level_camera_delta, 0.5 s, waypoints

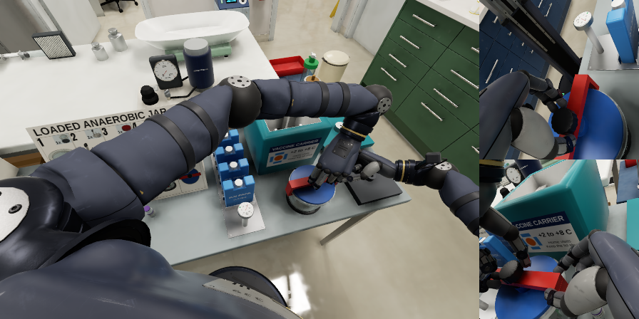R 295 518 311, -85 47 -24, -27 0 96, 11, tips 15 28 124, 15 62 126, 7 45 62, -10 43 56, -22 42 51. L 221 495 289, -1 100 0, 59 0 81, 38, tips 15 -20 125, 23 -73 126, 7 -73 125, -10 -40 64, -21 -39 57. Base. Camera 652, 0 82 57, 100 0 0

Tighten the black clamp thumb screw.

R500500500500500500489t501509498i501491498m500500500r500500500l500500500 L499499501501372500500t500500500i500500500m500500500r500500502l500500502 B500500500
